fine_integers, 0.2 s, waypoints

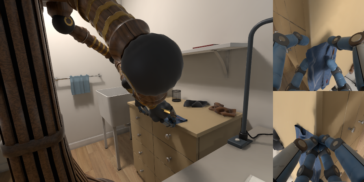R 527 -228 160, 68 -1 -73, -51 71 -48, 1, tips 0 -11 182, 12 0 183, 2 10 184, -11 -2 184. L 557 -14 168, 61 -8 -79, 60 70 39, 65, tips 0 42 179, 43 0 179, 0 -43 179, -44 0 179. Base. Camera 0 -781 494, 48 86 -18, 86 -50 -7
52738,-22773,15983,-9199,22411,-3705,79,0,-1052,18229,1217,44,18276,158,987,18363,-1073,-184,18385,55657,-1444,16835,9889,22866,2329,6544,0,4169,17925,4256,25,17934,3,-4335,17912,-4402,-28,17898,0,0,0

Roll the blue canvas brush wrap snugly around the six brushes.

52684,-22740,15950,-9170,22330,-3747,0,0,467,17418,-684,-7,17260,-36,-1117,17306,1067,-24,17365,55557,-1617,16835,10101,22644,1773,5453,0,3569,17925,3656,25,17934,4,-3735,17912,-3902,-28,17898,59,-11,-2
